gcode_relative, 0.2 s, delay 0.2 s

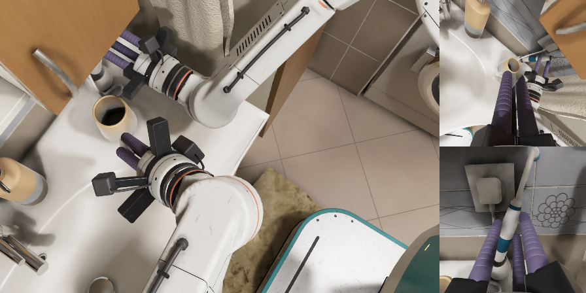R 802 -107 145, 100 1 7, -4 -70 71, 38. L 605 50 230, 76 -12 -64, 47 -58 67, 10. Camera 385 134 912, 14 -22 -96, -84 -54 0

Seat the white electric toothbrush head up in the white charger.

T1 G91 G1 X0.2 Y1.5 Z-8.0 A-0.1 B-0.3 C-0.2 S0.1
T2 G91 G1 X0.0 Y0.0 Z0.0 A0.0 B0.0 C0.0 S0.0
